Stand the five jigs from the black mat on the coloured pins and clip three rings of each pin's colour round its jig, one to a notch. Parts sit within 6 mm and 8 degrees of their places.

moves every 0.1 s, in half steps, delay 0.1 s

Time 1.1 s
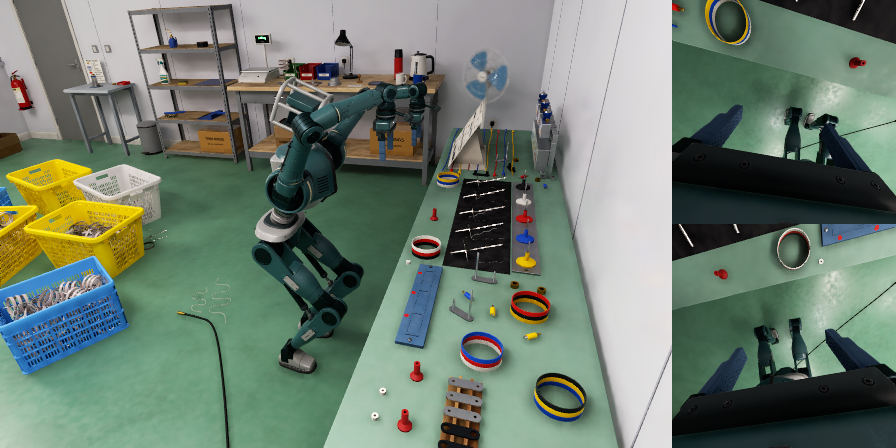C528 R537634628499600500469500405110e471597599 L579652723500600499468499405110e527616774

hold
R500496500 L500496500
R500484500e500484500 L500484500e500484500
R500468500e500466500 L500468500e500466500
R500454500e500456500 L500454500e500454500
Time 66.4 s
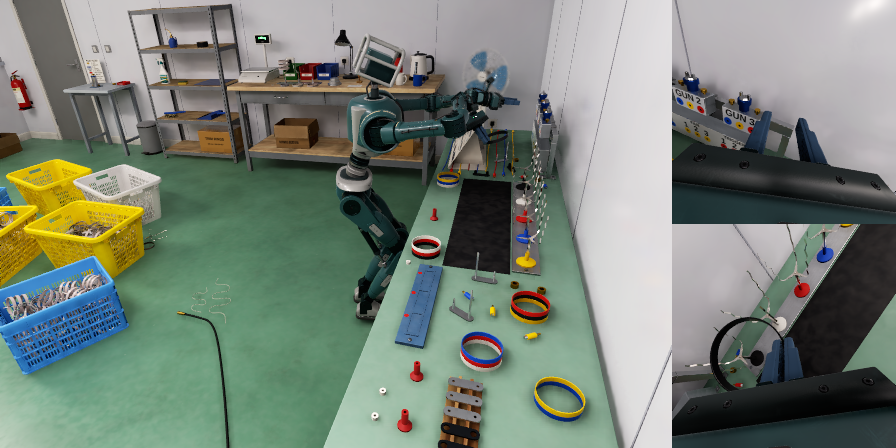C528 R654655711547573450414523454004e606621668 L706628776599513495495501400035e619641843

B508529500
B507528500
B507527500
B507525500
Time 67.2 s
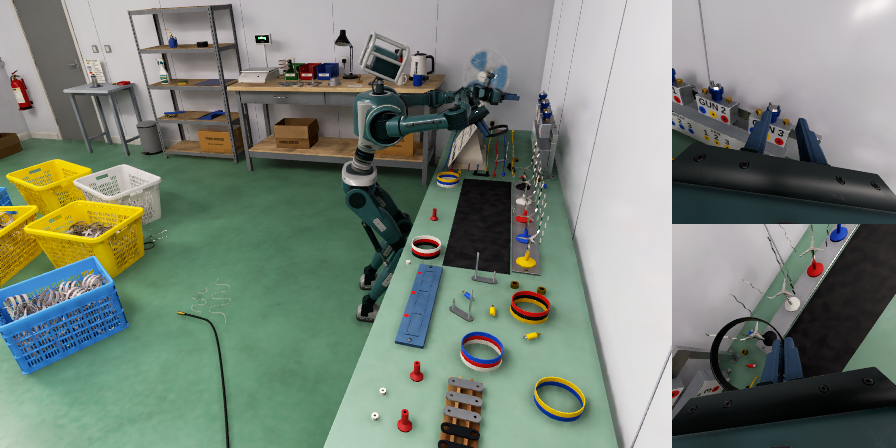C528 R662655733547573450414523454004e613621690 L713628798599513495495501400035e626641865

B505518500
B505517500
B504515500
B504513500
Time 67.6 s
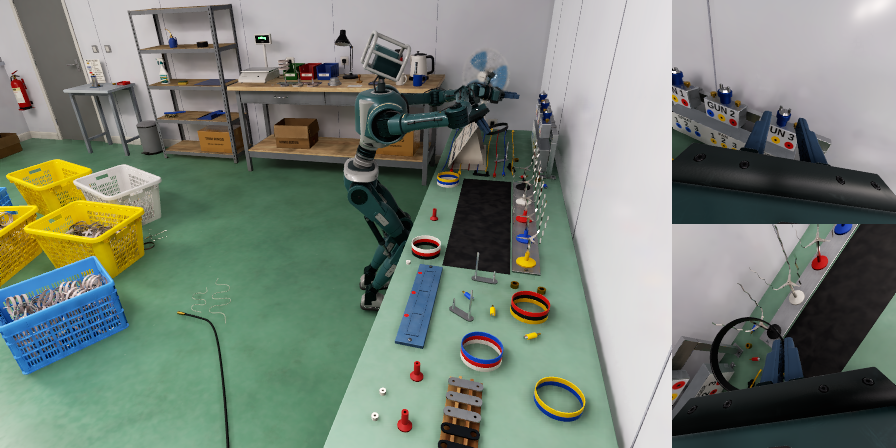C528 R664655741547573450414523454004e616621697 L716628806599513495495501400035e629641872

B503512500
B503510500
B502509500
B502507500
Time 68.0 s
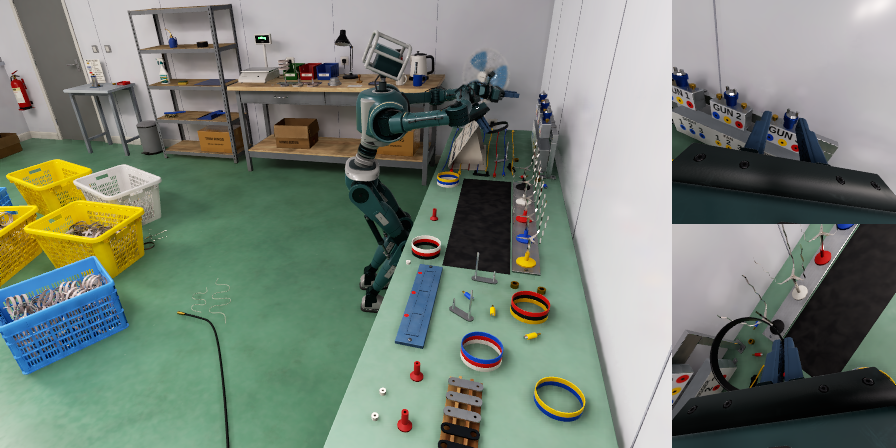C528 R666655746547573450414523454004e618621702 L717628811599513495495501400035e630641877

B501505500
B501503500
hold
hold
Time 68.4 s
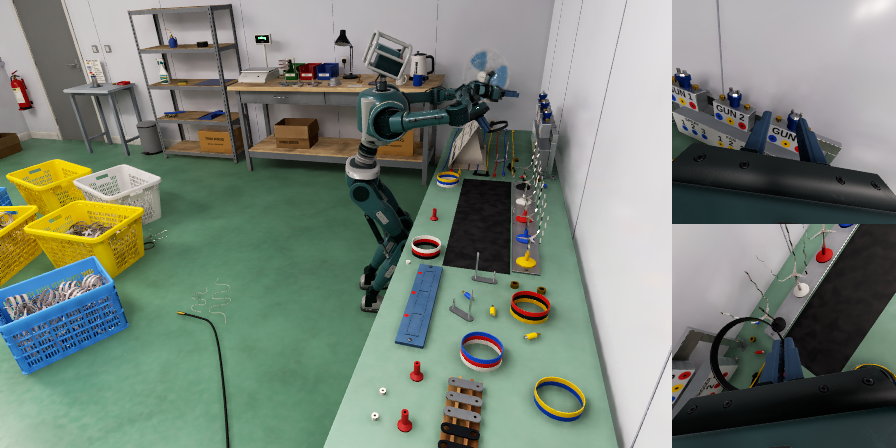C528 R666655748547573450414523454004e618621705 L718628813599513495495501400035e631641880

hold
hold
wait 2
R515500483e492488491
R532500467e485476484
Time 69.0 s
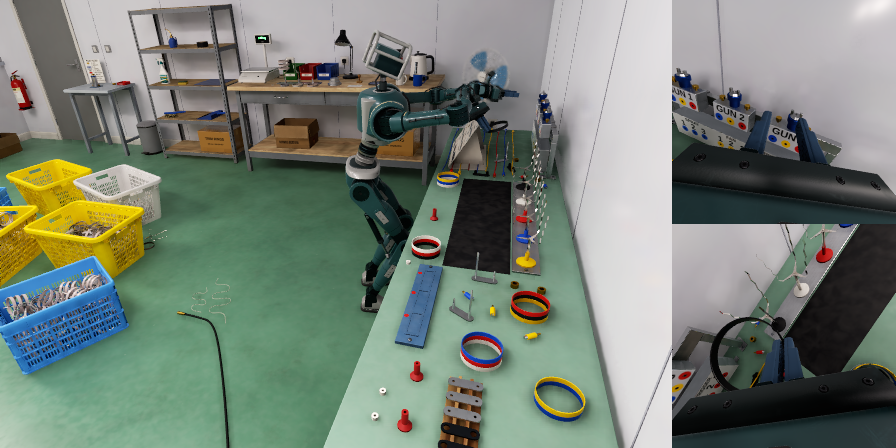C528 R666655748547573450414523454004e618621705 L718628813599513495495501400035e631641880

R552502444499500502500e476464476
R562506435e474462478
R558514440499500502500e483482483
R544526456e494504489
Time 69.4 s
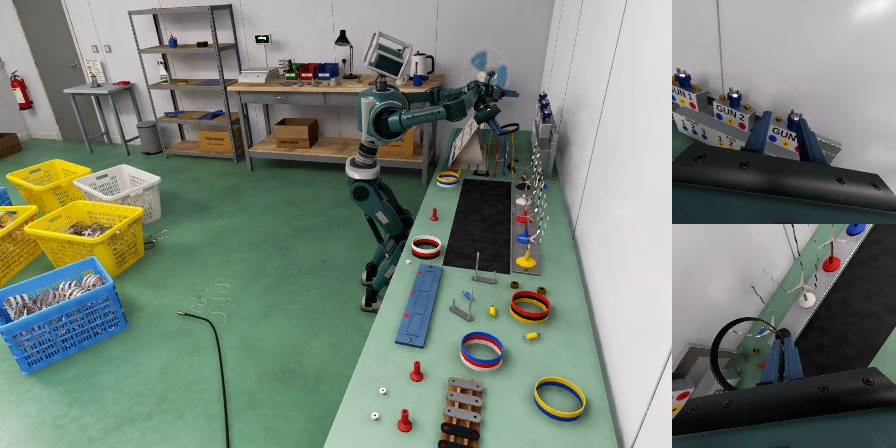C528 R676656738546573449414522454004e614615701 L718628813599513495495501400035e631641880

R524544479e502520494
R512554495500500500500e509522502
R511548512
R517532520
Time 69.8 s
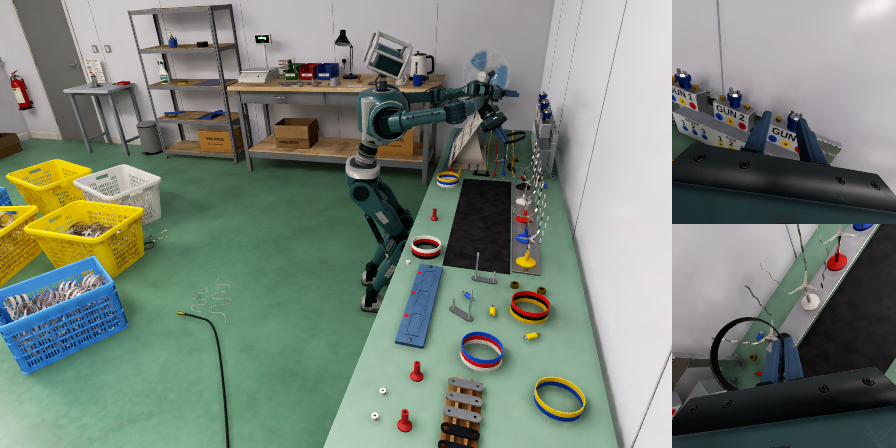C528 R682665733545573449414521454004e614618699 L718628813599513495495501400035e631641880

R529516515
R538504502
R545500489
R547498480
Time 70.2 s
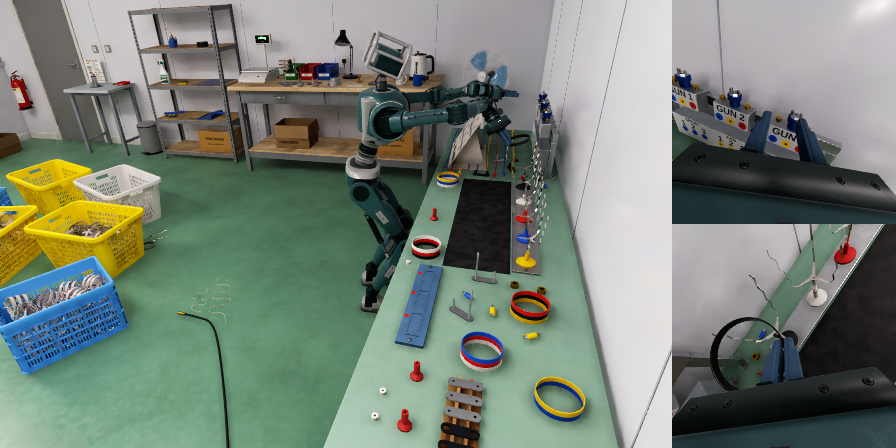C528 R689668735545573449414521454004e617620704 L718628813599513495495501400035e631641880

R545498476
R539498473
R528498468
R516500464
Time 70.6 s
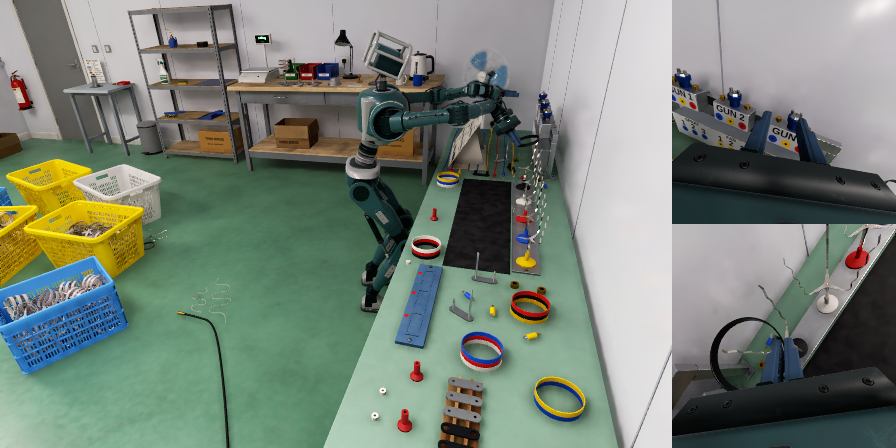C528 R698668729546573449414522454004e619621706 L718628813599513495495501400035e631641880

R516500466
R524500473
R528500480500500506500
R526500486502500513500
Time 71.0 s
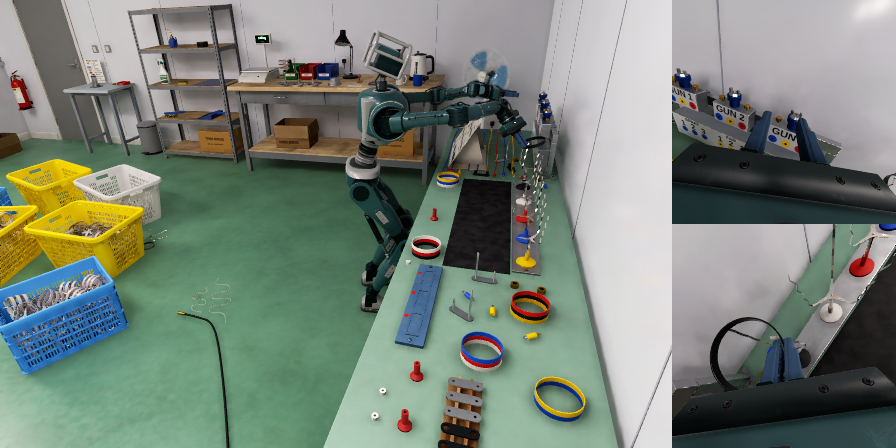C528 R702668723545573449414521454004e618623704 L718628813599513495495501400035e631641880

R515500492506500524500
R504502498509500532500
R497502500508498534500
R493502499506496529500
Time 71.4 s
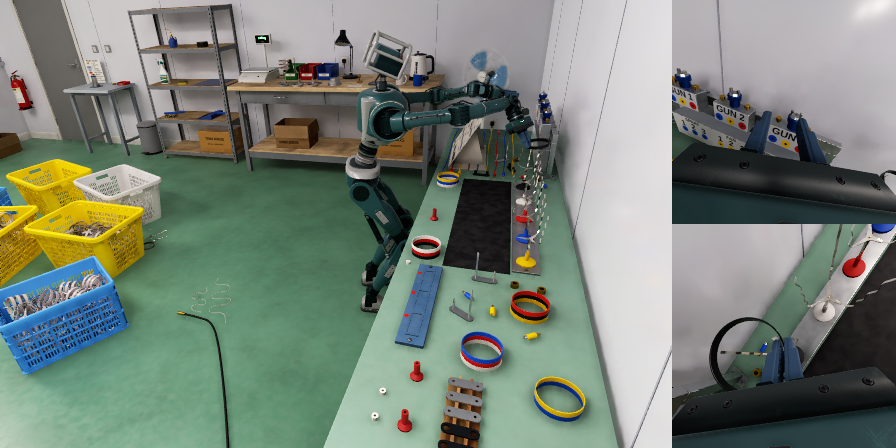C528 R704668721531583453411507455004e621623710 L718628813599513495495501400035e631641880

R486500495504492520500
R477500490501488508500
R471500488499486502500
R471502488500486500500
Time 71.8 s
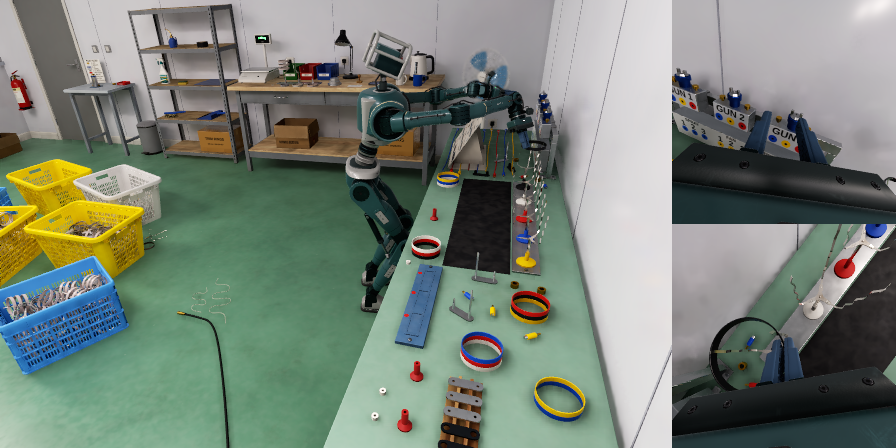C528 R700668720524587456414498448004e621623710 L718628813599513495495501400035e631641880

R478506492502488501500
R487508494502490501500
R495510496500492500500
R500508497500494500500
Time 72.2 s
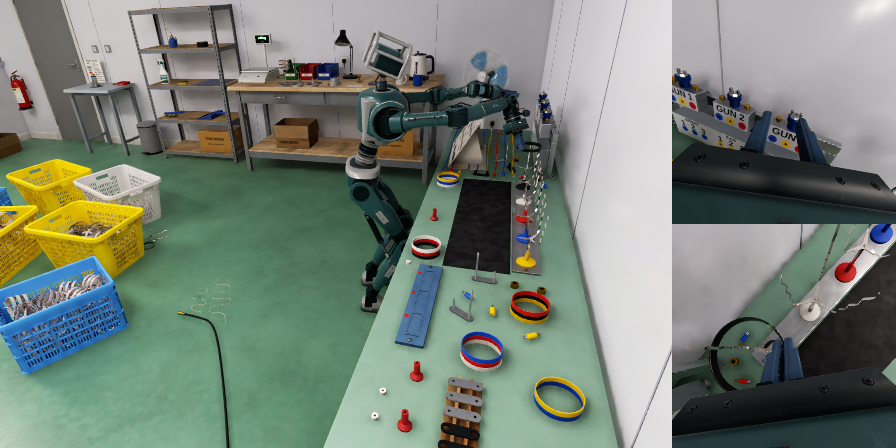C528 R696669718528587459419498441004e617623702 L718628813599513495495501400035e631641880

R501506498
hold
hold
hold
R500500500500500500511
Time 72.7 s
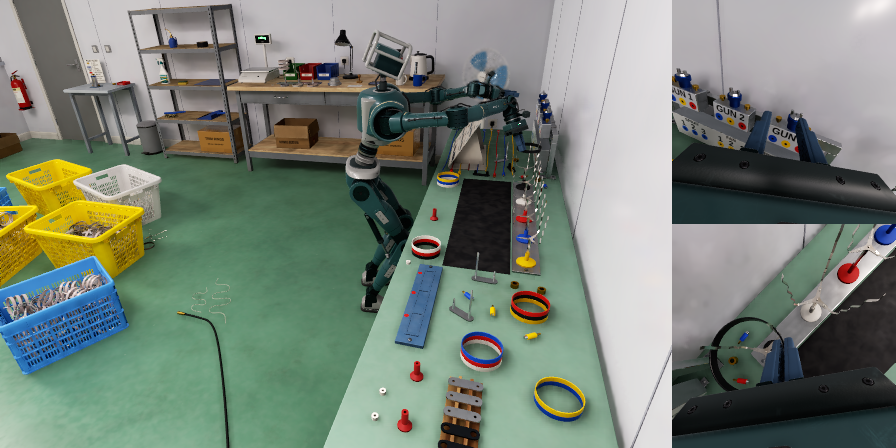C528 R696670718528587459420498440004e617624701 L718628813599513495495501400035e631641880

hold
hold
hold
R500492500
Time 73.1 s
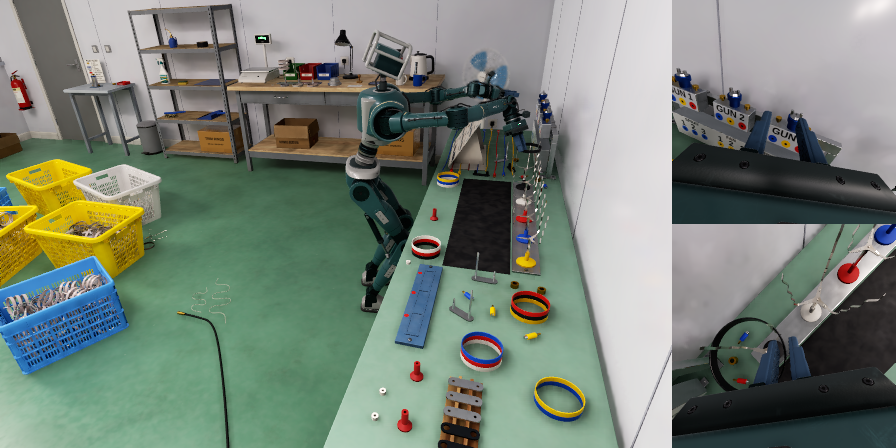C528 R696670718528587459420498440015e617624701 L718628813599513495495501400035e631641880

R500478500
R500456500e495474503
R499436502
R500432500
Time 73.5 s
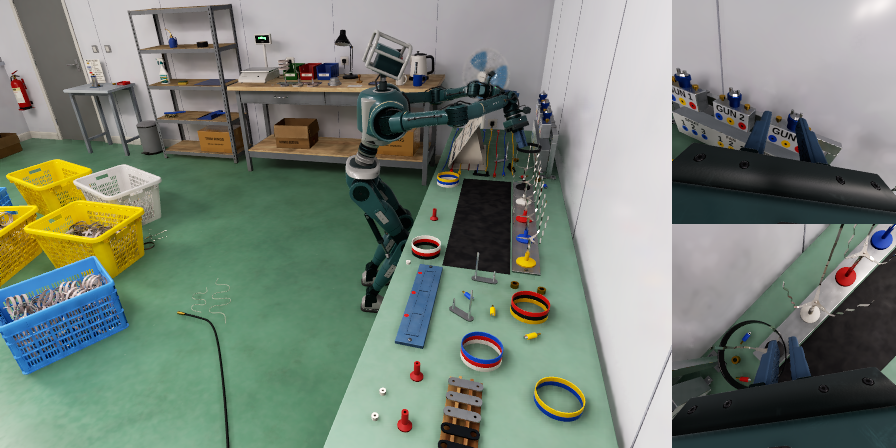C528 R696664718529587459420498440015e617621702 L718628813599513495495501400035e631641880

R500446500
R500468500
R500486500
hold
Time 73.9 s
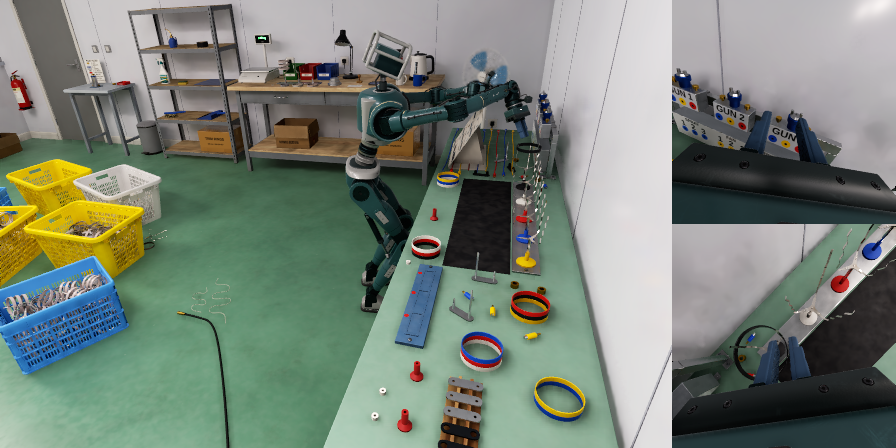C528 R696654718528587459420498440015e616616703 L718628813599513495495501400035e631641880

hold
hold
B500498495
B499495487
B499491478
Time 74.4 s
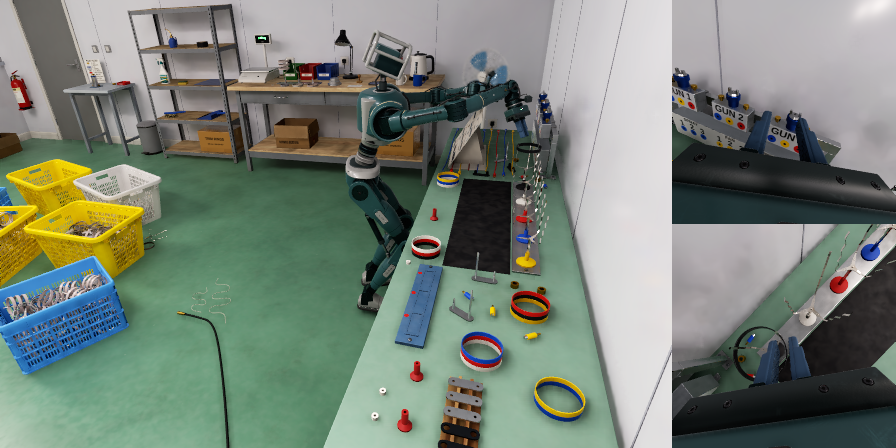C528 R696654717528587459420498441015e616616703 L718628811599513495494501400035e631641879

B498487468
B498483459
B497481451
B497478443
